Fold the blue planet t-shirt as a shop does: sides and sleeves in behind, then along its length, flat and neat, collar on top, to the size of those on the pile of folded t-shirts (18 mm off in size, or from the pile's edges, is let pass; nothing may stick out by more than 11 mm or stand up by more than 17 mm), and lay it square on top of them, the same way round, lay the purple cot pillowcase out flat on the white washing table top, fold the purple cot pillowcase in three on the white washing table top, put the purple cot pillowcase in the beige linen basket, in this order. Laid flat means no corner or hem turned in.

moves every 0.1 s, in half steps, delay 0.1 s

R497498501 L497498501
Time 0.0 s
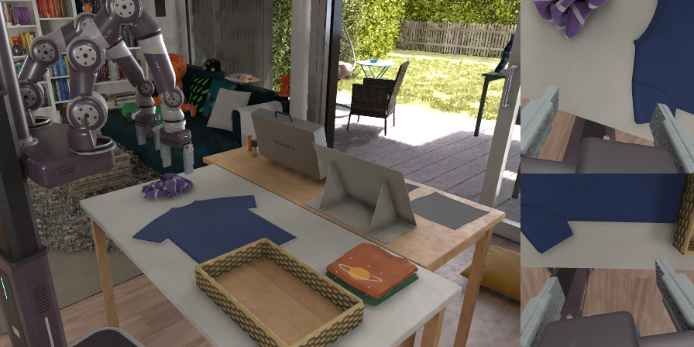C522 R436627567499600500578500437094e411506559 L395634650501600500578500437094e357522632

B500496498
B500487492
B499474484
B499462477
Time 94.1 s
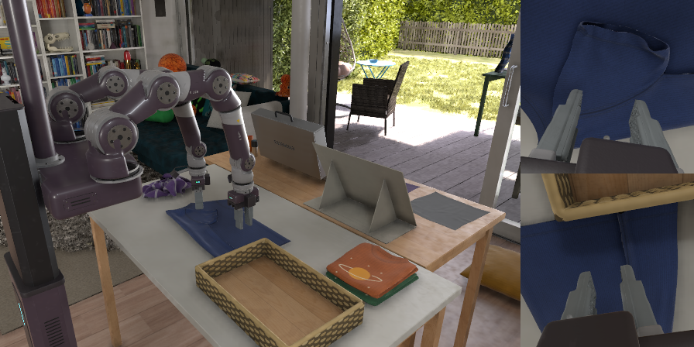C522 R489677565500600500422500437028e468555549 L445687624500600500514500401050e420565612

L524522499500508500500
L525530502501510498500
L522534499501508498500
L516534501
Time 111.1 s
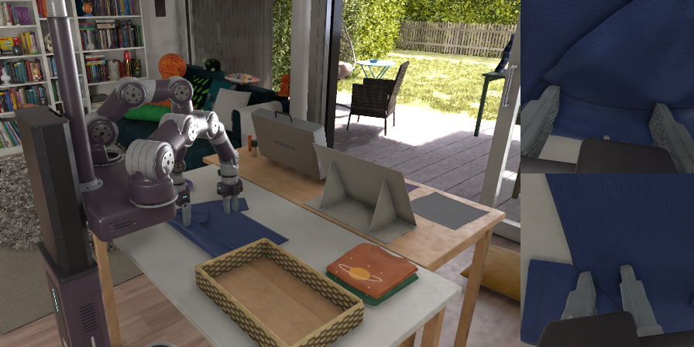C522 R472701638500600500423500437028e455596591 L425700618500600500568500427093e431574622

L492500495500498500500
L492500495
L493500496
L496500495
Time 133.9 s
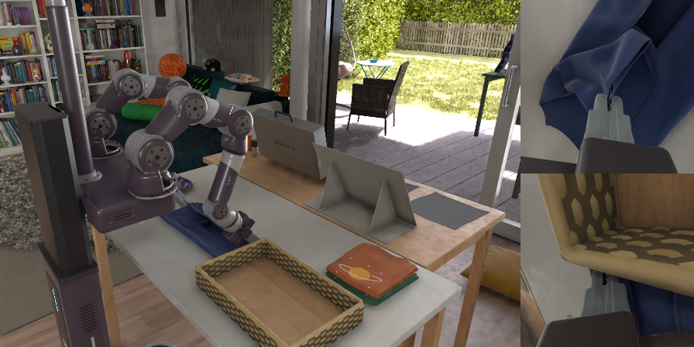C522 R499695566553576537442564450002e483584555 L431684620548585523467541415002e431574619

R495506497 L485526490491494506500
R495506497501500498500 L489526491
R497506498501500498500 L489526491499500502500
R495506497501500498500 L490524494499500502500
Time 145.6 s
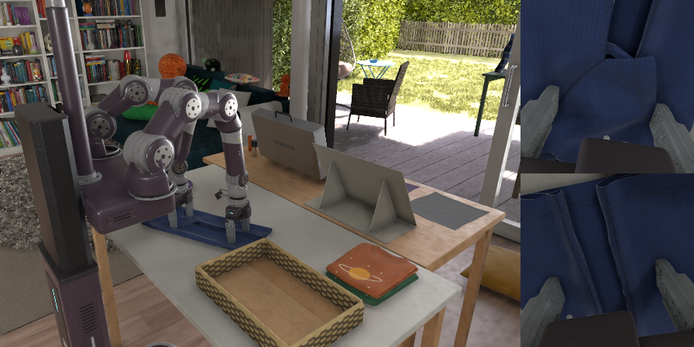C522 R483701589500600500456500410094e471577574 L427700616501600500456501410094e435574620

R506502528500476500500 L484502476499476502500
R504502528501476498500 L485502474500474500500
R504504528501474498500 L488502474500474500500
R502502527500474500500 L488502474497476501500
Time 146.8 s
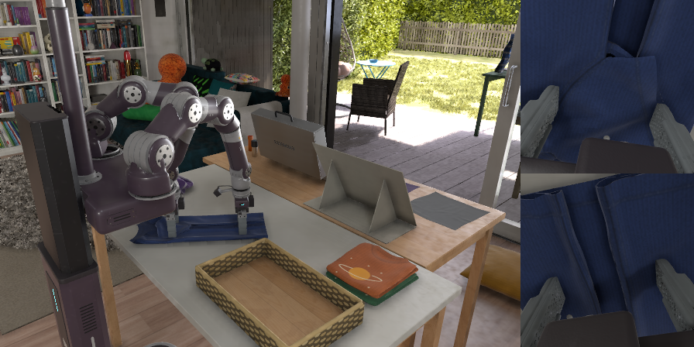C522 R485701606500600500511500401094e468582580 L423700600500600501511501401094e440576602

R490504524500474500500 L501502472500474500500
R488502523500474500500 L501502472499474502500
R486502522502474501500 L504502472499474502500
R485504524502474501500 L505502473500474500500
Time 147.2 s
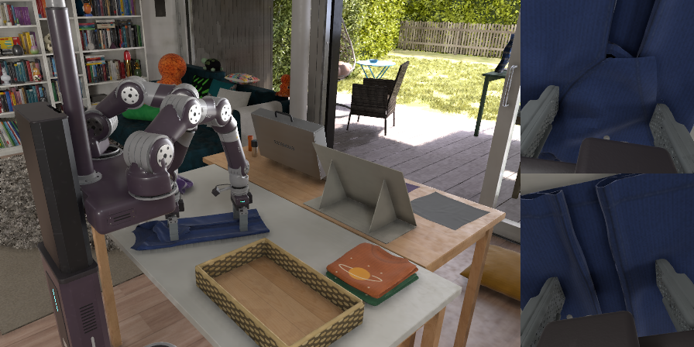C522 R483701611500600499530499405094e466583582 L423700594500600500530500405094e441576594

R482504524501474498500 L506502471498476499500
R500498500500500500500 L500500500500498500500
hold
R498500499 L498500499
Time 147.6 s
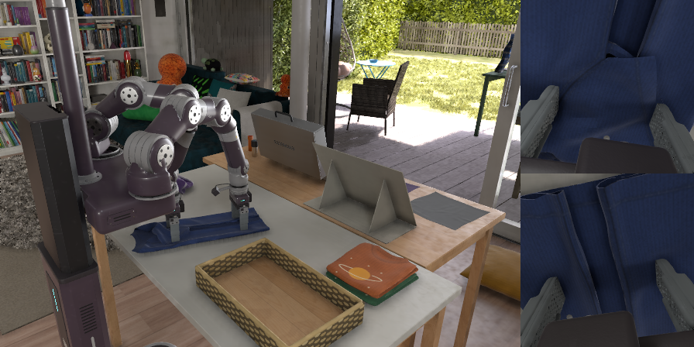C522 R483701613500600500535500406094e465583582 L423700592500600500536500407094e441576592

hold
hold
R499482497 L498484499
R501466498500498500497 L497466501500500500497
R500456496500496500500 L496456502500502500500
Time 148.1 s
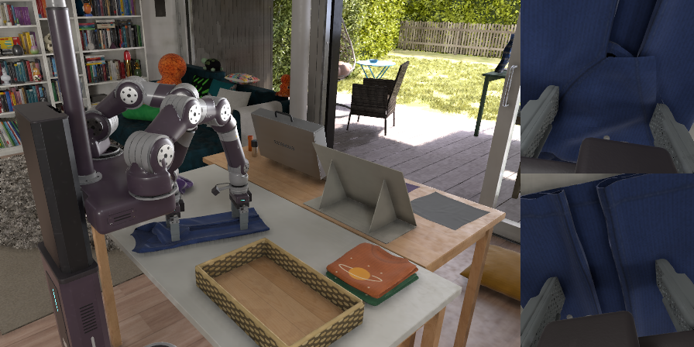C522 R483699613500600500535500406094e465582582 L423698592500600500536500407094e440574592

R501452494500492500497 L495452504500506500495
R505454492500480500500 L496452510500514500500
R507460488500470500494 L497456517500520500495
R508466486498468499500 L497462524500522500500
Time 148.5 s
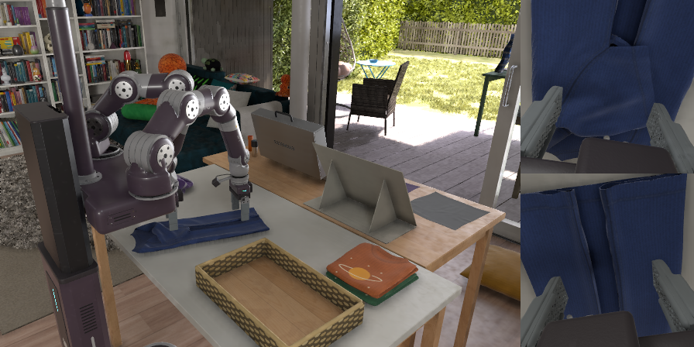C522 R483689611500600500543500410088e465573580 L423688594500600500531500405087e437563594

R510472488498470499500 L497472524500516500500
R505482492500480500500 L499486513500508500500
hold
L498498499502500501500
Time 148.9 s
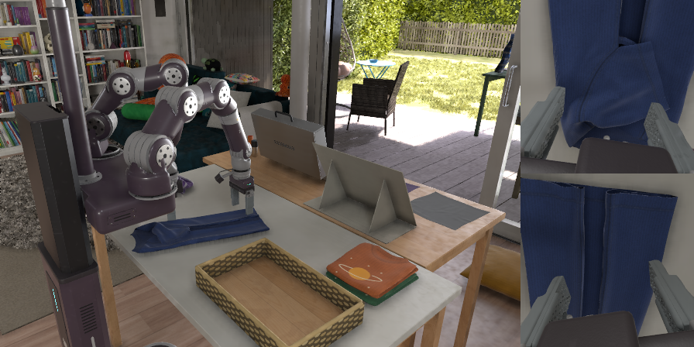C522 R485684609500600500561500421082e466568577 L422682598500600500519500402082e433557600

hold
hold
hold
hold
R502498497500494500500 L501500506500504500497
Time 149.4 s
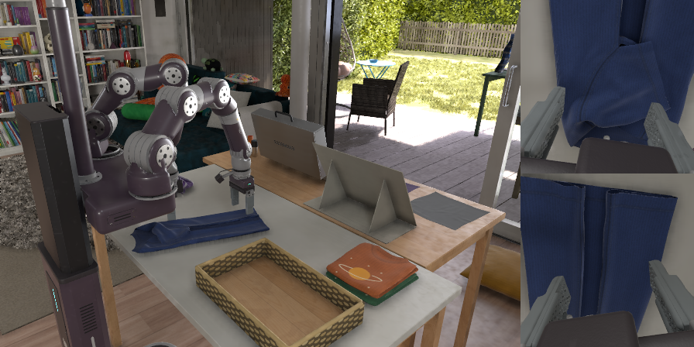C522 R485684609500600500561500421082e466568577 L422682598500600500519500402082e433556599

R504496493500488500495 L505500515500510500494
R507492493500480500500 L508498524500514500500
R509490489500474500492 L510498532500518500496
R510490488498470499500 L513498536500522500500
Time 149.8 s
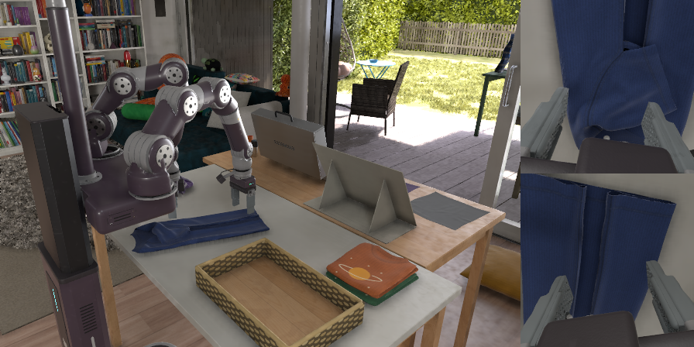C522 R487683608500600500568500427077e466567576 L424682601500600500512500401076e432556603

R511490486498468499495 L516496538500524500495
R511490486500466500500 L517496537500526500500
R510492485500466500496 L518498535501526498495
R510494485500468500500 L518498532501524498500
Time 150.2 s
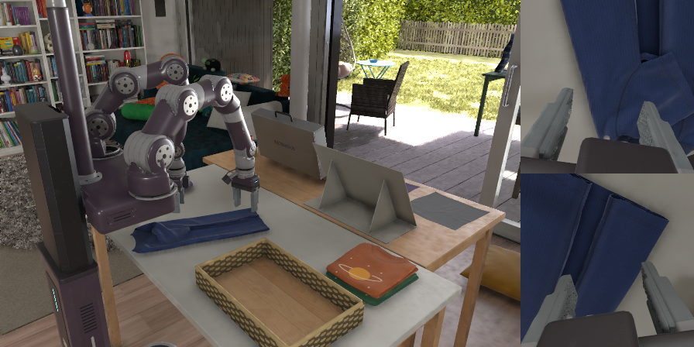C522 R489681606500600500584500446067e468565574 L427682610499600500494500400067e430555611

R508494486500466500495 L519496531500524500496
R508494486498466499500 L520496529500526500500
R508494486498466499496 L519496526501526498496
R507494485500466500500 L520496524501526498500
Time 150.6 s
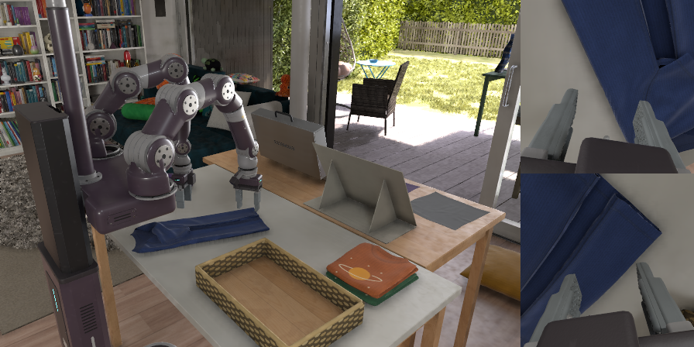C522 R492680602500600500596500472054e470564572 L432681618500600500472499404054e429555617

R506496487500468500496 L523496524500526500495
R506496487500468500500 L521496523500526500500
R505496484500466500496 L524496522500526500496
R505496484501466498500e505498496 L523496519500526500500e496502507
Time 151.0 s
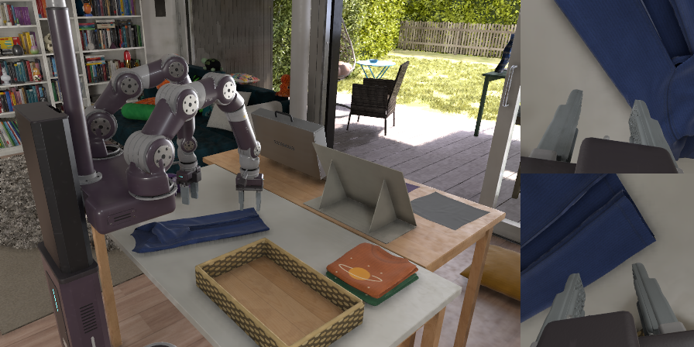C522 R493679600500600500600500495050e471563571 L436681623500600500455500411049e428555619

R504496486501466498495 L523496519501528498496
R502496485498466499500 L524494518501528498500
R502496485498466499496 L524494515500526500496
R501498484500466500500 L525496513500526500500
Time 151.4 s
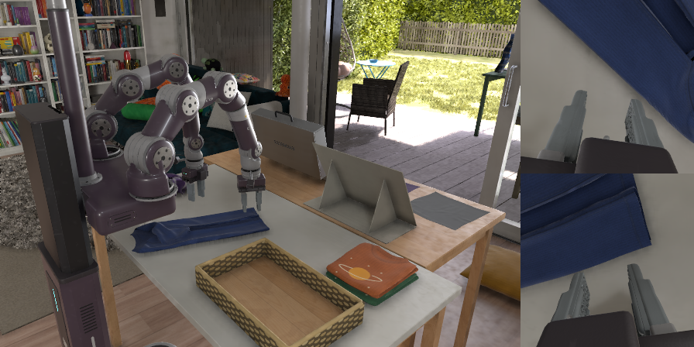C522 R494679597500600500598500522041e471562569 L442680628500600500437500422041e428555621

R501498484500468500497 L525496513500526500496
R502498485500470500500 L524494510500526500500
R501498487500472500500 L520496506500522500500
R497498489500480500500 L517496503499516497500
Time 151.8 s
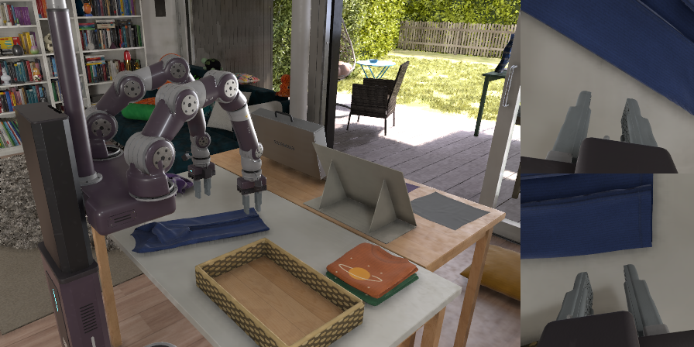C522 R495679594500600500589500545034e472561568 L448679631499600500423499436033e429556621

R498498492500486500500 L512496503499512497500
hold
R498498499498498499497 L500498500500502500500
R498498499498500499497
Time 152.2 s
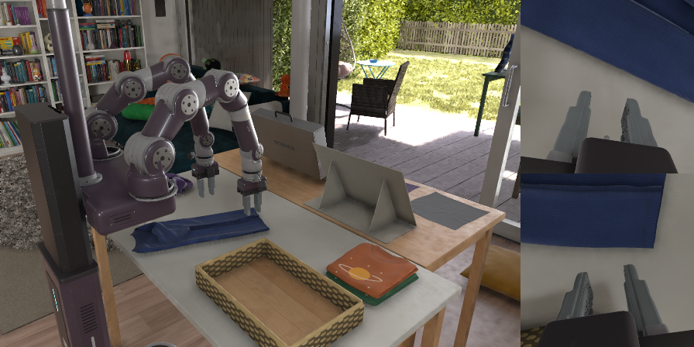C522 R495679592500600500583500556034e473560567 L450679631500600500417500444033e429556621

R498498499500500500500
hold
hold
hold
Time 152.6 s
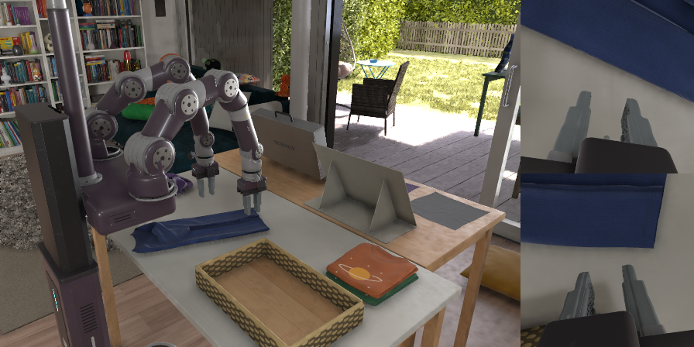C522 R495678592500600500583500556031e472560567 L451679632500600500417500444033e429556621

hold
B500503496
B501511483
B503522467
B505533452
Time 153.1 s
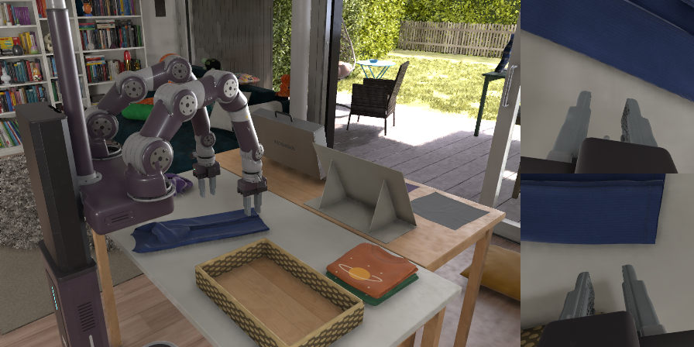C522 R495679590500600500585500553031e472560567 L452678631500600500415500447033e430556622

L494500506 B506540442
B506542437
B506542437
B506538444
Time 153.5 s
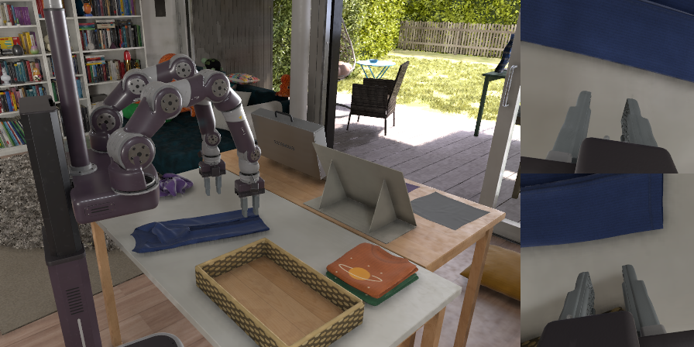C522 R493678587500600500593500537031e466560567 L458679635500600499407500463033e434556628

B505530455
B503519470
B501508487
hold
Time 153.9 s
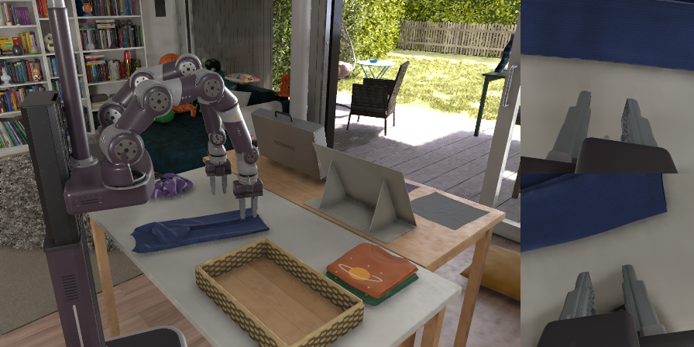C522 R492678585500600499597500525031e462560567 L462679636500600499403500474033e439556633

hold
hold
hold
hold
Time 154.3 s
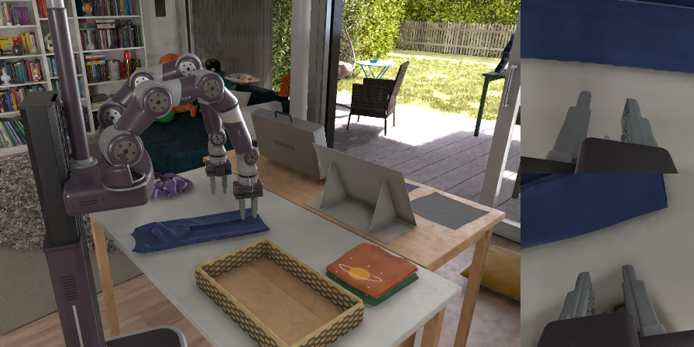C522 R492678584500600500597500525031e462560567 L462679635500600500403500474033e439556633

hold
hold
hold
R502502504 L507502500
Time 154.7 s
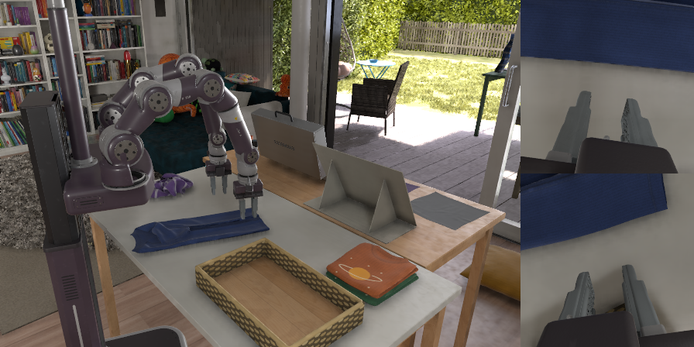C522 R492678584500600500597500526031e462560567 L462679636500600500403500474033e439556633

R507506511499498502500 L519506500499498502500
R513510517500498504500 L532510501500498504500
R518512521500498504500 L541512502500498504497
R522514525500496504500 L549514500498496503500
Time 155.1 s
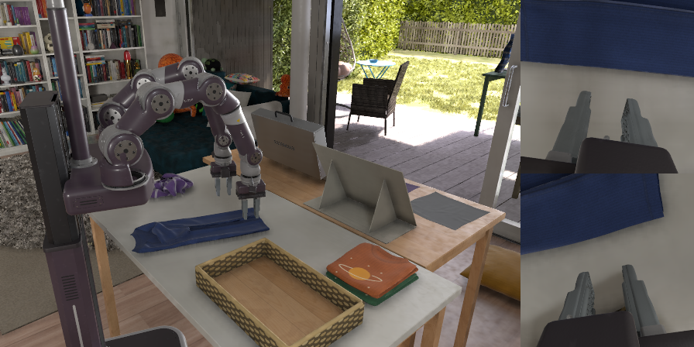C522 R495681587497600499596503527031e464564569 L469681636497600499404497473030e442561633

R522516528500496504500 L554516501498494503500
R524516529498496503500 L556518502500496504500
R522516528498496503500 L554518501500496504500
R522516528500496504500 L554518501498496503500
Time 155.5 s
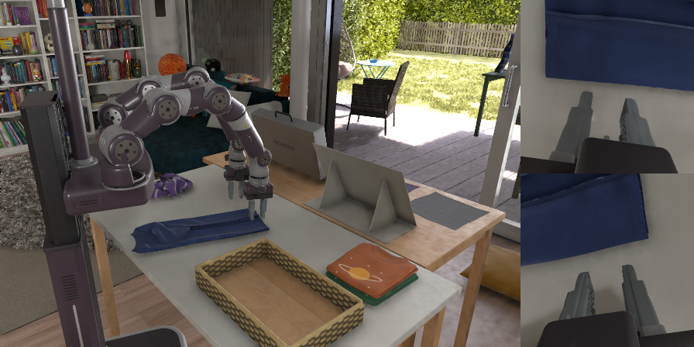C522 R500684593494600497595506529031e466571572 L480684636493600498405493470030e446568633

R524516529500496504500 L556516502498496503500
R521516527500496504500 L551514501498496503500
R518514523500496504500 L544514502499496502500
R514510518 L534512502499498502500
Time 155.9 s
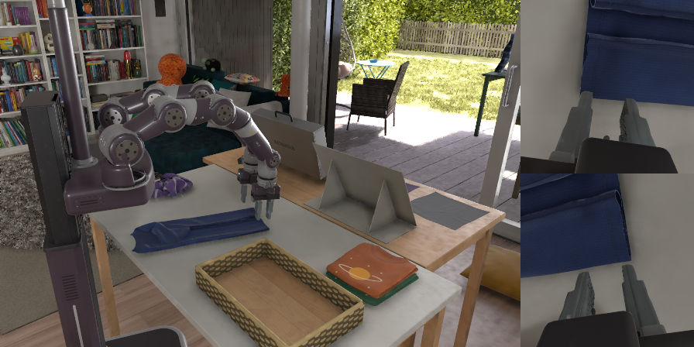C522 R506689600489599496594511533031e470583576 L493689637489599496406489467030e451583633

R509506513501498503500 L523506500500498500500
R503502507 L510502499500498500500
R499500502501500498500
hold
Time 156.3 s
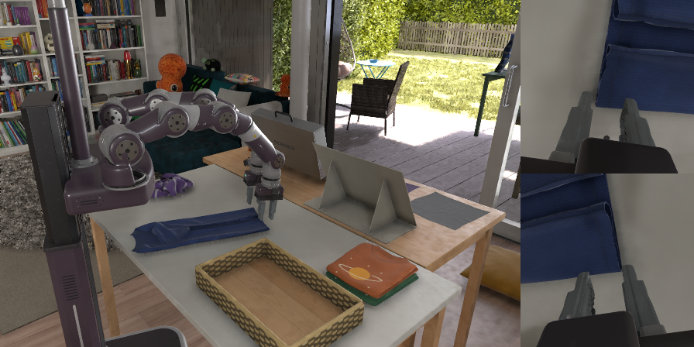C522 R507690602488599496593513534031e470586576 L497690637488599496407487466030e452588633

hold
hold
hold
R498504499 L498502499
R498510499 L497508501
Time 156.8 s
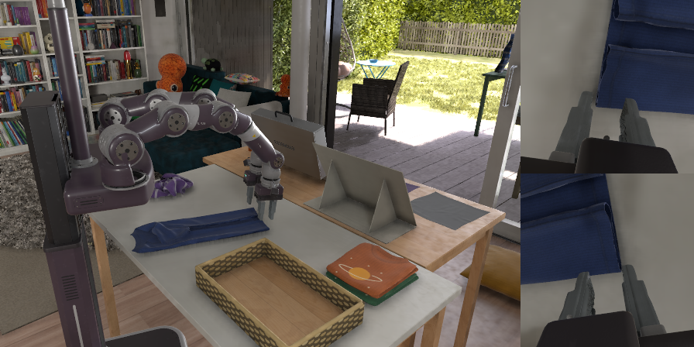C522 R507690602489599496593512533031e470586576 L497690637488599496407488466030e452588633

R497516501 L496516500
R496520502 L496522500
R496526502 L497524501
R496528502 L496526502
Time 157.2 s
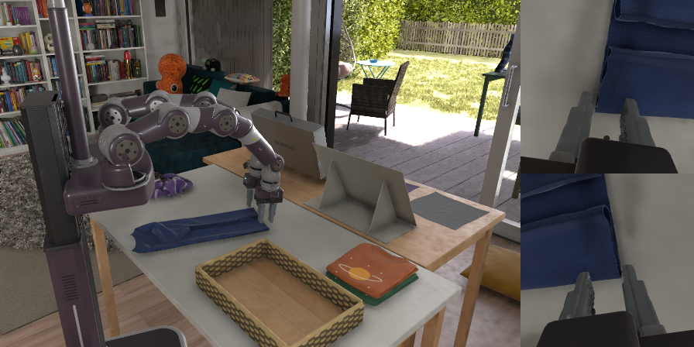C522 R507694602488599496593512533031e470589577 L497693637488599496407487466030e452591633

R496526502 L494524501
R496522502 L496522500
R494518501 L496516500
R497512501 L497510501
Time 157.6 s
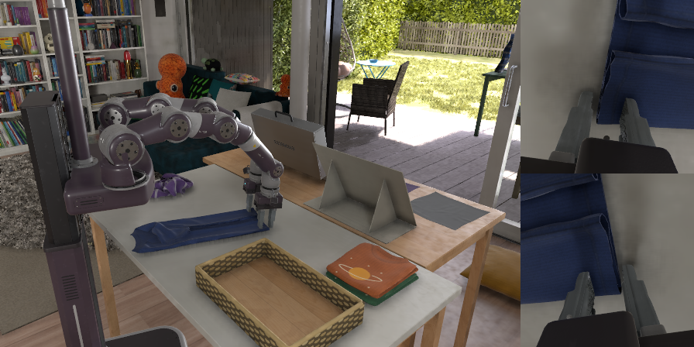C522 R507700603488599496593512533031e470595577 L496699637488599496407487466030e452596634

R498506499 L497506501
R498502499 L497506501500500500503
hold
hold
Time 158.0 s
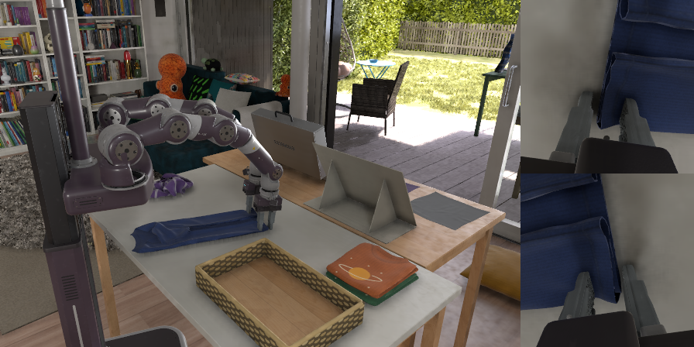C522 R506701603489599496593512534031e470597578 L496700637489599496407488466032e452597634

hold
hold
R498502499500500500497 L497506501500500500496
R497502498500500500493 L496506500500500500492
R494502499 L494504499
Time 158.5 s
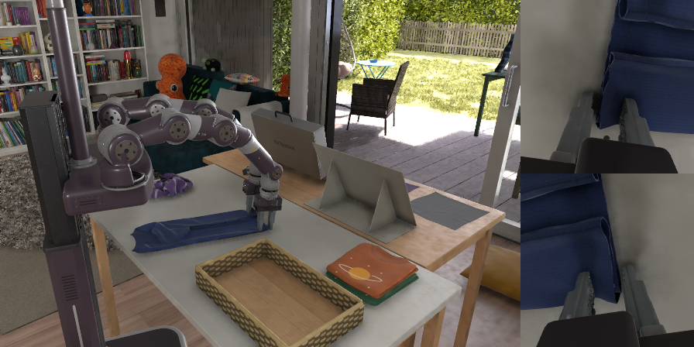C522 R506701603489599496593512534031e470597578 L496700637489599496407488466027e452597634

R492500497499500502489 L492504497500500500496
hold
R492500497500500500496 L490502496502500501496
hold
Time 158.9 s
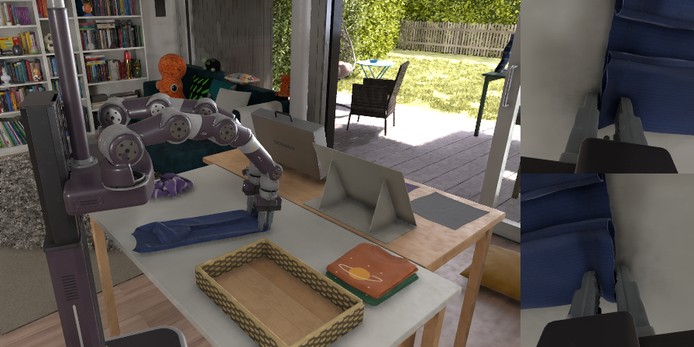C522 R506701603488599496593512534020e470596578 L496700637489599496407488466020e452596634

R495502497500500500496 L492504497499500502495
R495500497 L491502499
R495500497500500500497 L491504499500500500496
R494502499 L492504497
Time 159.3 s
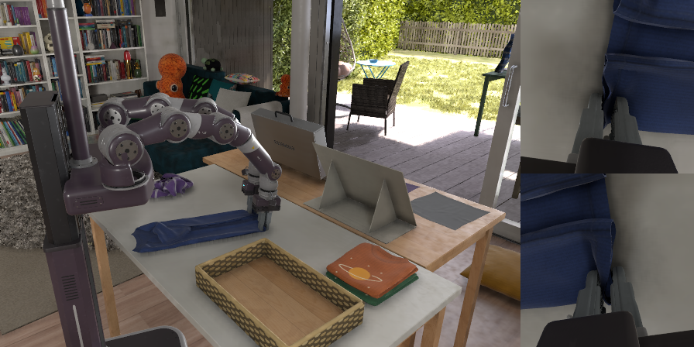C522 R505701603488599496593512534012e470596578 L495700637488599496407488466012e452595633

R494502499500500500497 L492504497500500500497
R493500496
R493502496 L491504499
hold
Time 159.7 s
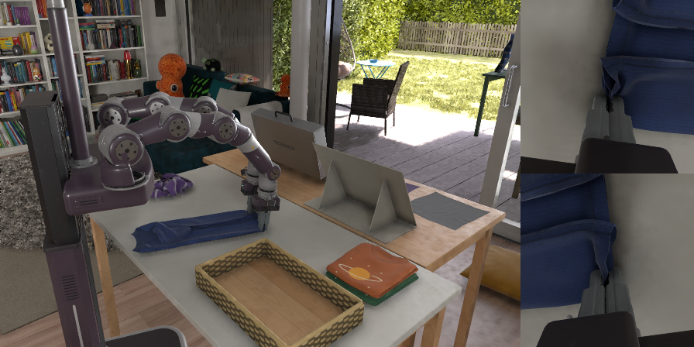C522 R504701602488599496593512534006e470595578 L494700636489599496407488466004e452595633

R492500497 L491504499
L492504497500500500490
hold
hold
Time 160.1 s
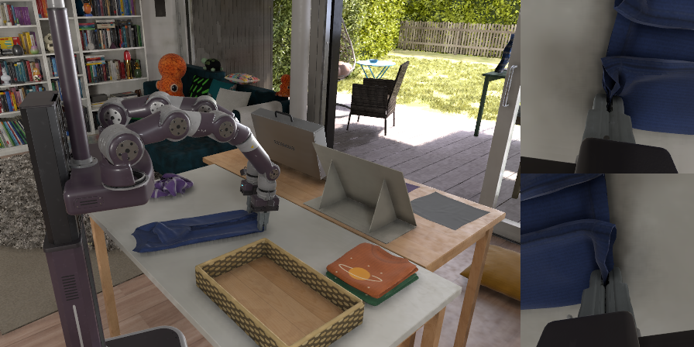C522 R503701602488599496593512533006e470594578 L494700636489599496407488466004e452594633

hold
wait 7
R495494497499500497500 L489496498
R493486496 L486488496501500498500
R492474497503500495500 L482476496503500495500
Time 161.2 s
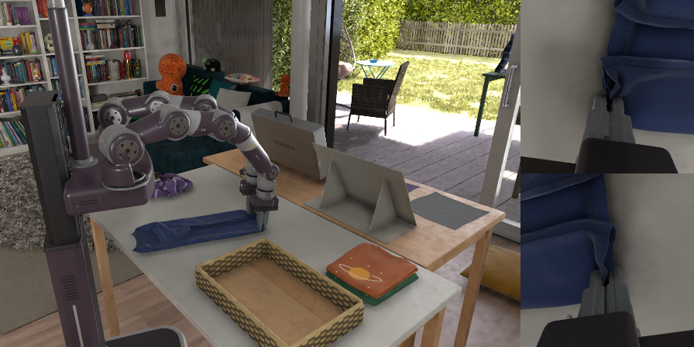C522 R503700602490599496594511533006e469592578 L492699636490599496407489466004e452591633

R489464495503500492500 L478466493504502493500
R483458494503500492500 L475462491503502492500
R479458492503500492500 L475460491501500494500
R475460491501500494500 L473458490503500495500
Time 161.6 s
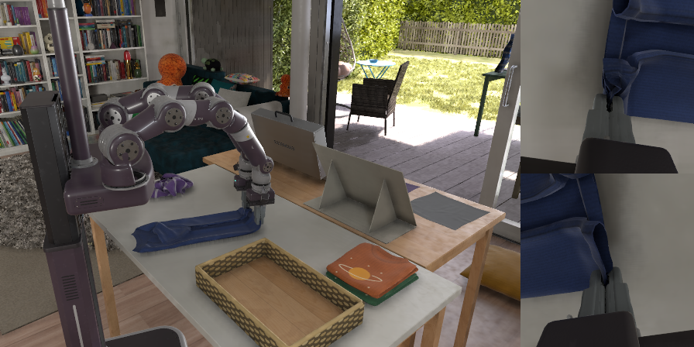C522 R500693601495600499594505534006e467583577 L488693635495600498406495466004e450581632

R471460489501500494500 L471460489504500493500
R470460488503500492500 L471460489503500492500
R469462490503500492500 L469462490501500494500
R467464489501500494500 L469464490503500492500
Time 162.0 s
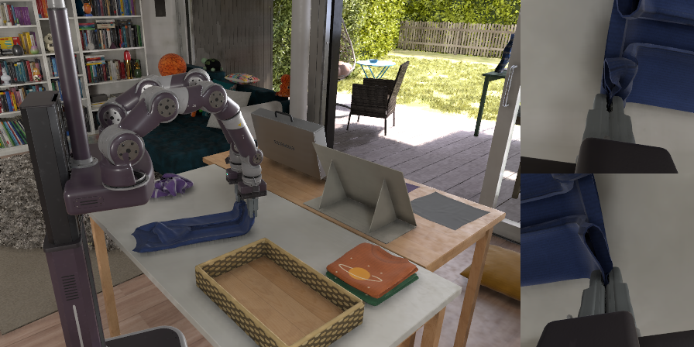C522 R494684599501600501594499533006e463570576 L482684632501600500406501466004e446569630

R467464489501500494500 L469464490503500492500
R467466489503500492500 L467464489504500493500
R466468486503500492500 L467466489504500493500
R465468488503500492500 L465468488504500490500
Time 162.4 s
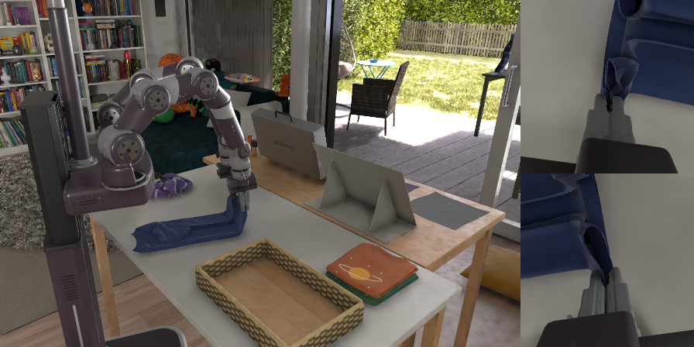C522 R487677596507600503594492533006e457560574 L475676630507600503406508466004e441558627

R465468488504500490500 L465468488504500490500
R465472488503500492500 L465472488503500492500
R469476490501500494500 L469476490503500495500
R475482491500500496500 L476482492503500495500
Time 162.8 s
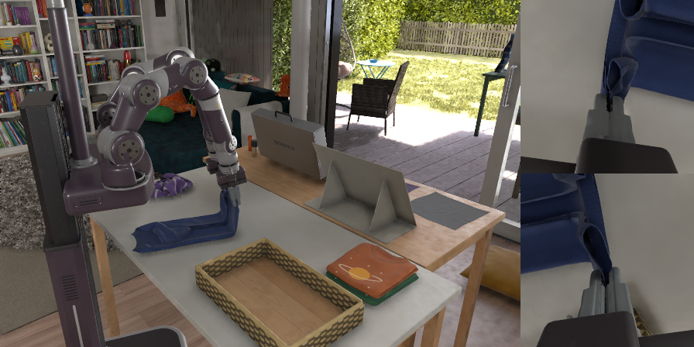C522 R480671594514599505593485533006e450552572 L468670627514599505407515466004e434550625

R481488493502500497500 L483488494
R490494496 L489494495
R497498498
hold
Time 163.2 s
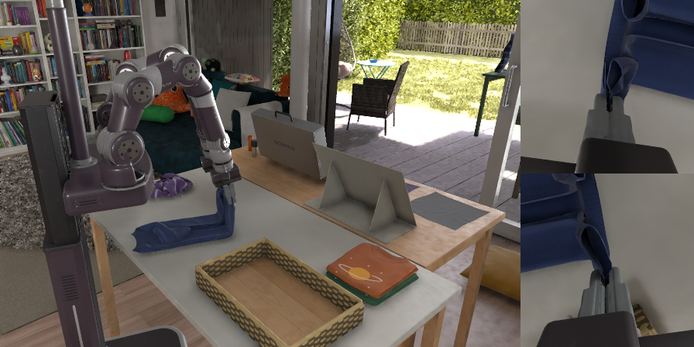C522 R477668593516598507593482533006e445549570 L465668626516599506407517466004e430547623

L499498502501500498500
hold
L498498499
hold
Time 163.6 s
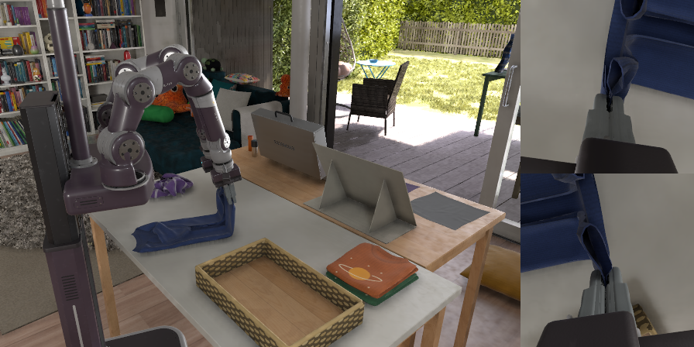C522 R477668593516598506593483533006e445549570 L465668626516598506407517466004e429547623

hold
hold
hold
B499500500
B492500500
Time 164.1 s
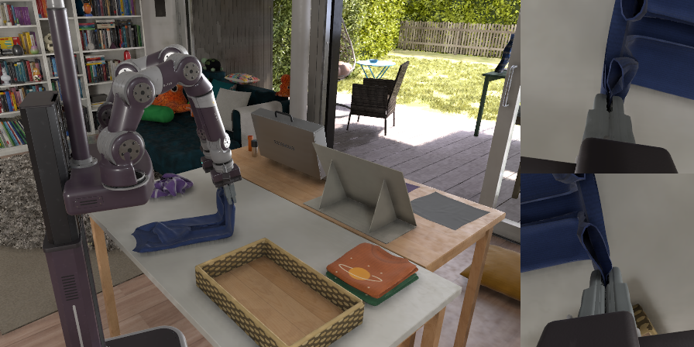C522 R477669593516598506593483533006e445549570 L465668626516598506407517466004e429548623

B481500500
B468500500
B457500500
B448500500
